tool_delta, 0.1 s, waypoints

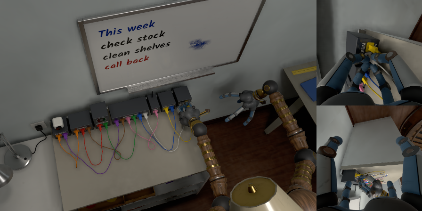R 532 1661 870, -50 86 -6, -52 -36 -77, 195, tips 0 -110 179, 109 0 179, 0 109 179, -109 0 179. L 228 1699 899, -21 58 79, 91 42 -6, 13, tips 0 21 178, 12 1 173, -1 -11 173, -19 -5 177. Base. Camera 1755, 4 88 47, 100 -4 0

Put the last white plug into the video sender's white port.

R499500501501500501500t500500500m500500500r500500500 L501499501499501499487t500491496i500499500m501501500r509510495 B500500500
